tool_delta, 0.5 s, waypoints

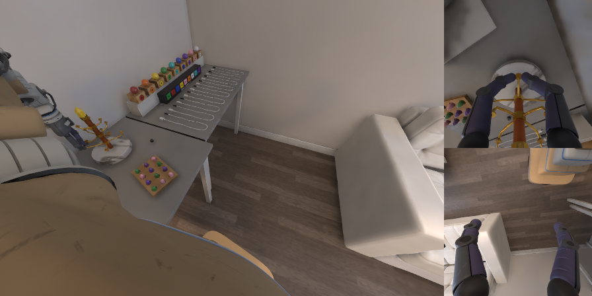R 489 284 -7, 0 100 0, -85 0 53, 126, tips 0 -74 146, 0 74 147. L -606 487 421, -1 100 0, -60 -1 80, 8, tips 0 14 146, 0 -11 146. Base. Head 32 50. Camera 586, 0 77 64, 100 0 0

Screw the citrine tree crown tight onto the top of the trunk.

R500500500500500500500 L500495501500500494492t500488494i500514494 B500500500 E499500
